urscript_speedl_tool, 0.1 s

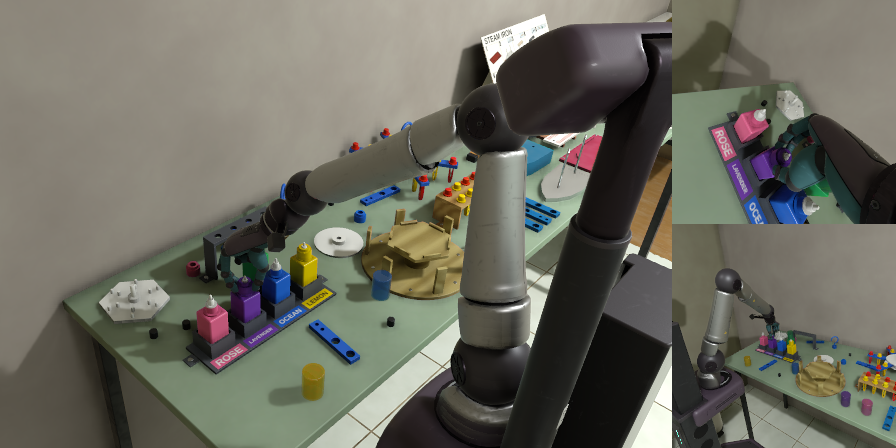R -129 772 927, 1 100 -1, -98 1 18, 21, tips 13 28 124, 25 63 126, 5 64 124, -10 41 57, -21 41 52. Base. Camera 880, 3 56 83, 100 -5 0

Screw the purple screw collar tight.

speedl(in_tool([0.003, 0.000, 0.004, 0.02, -0.03, 1.00]), a=5)
rq_move(239)
set_thumb([0.000, 0.000, 0.000])
set_index([0.000, 0.000, 0.000])
set_middle([0.000, 0.000, 0.000])
set_ring([0.000, 0.000, 0.000])
set_little([0.000, 0.000, 0.000])
set_base([0.000, 0.000, 0.00])
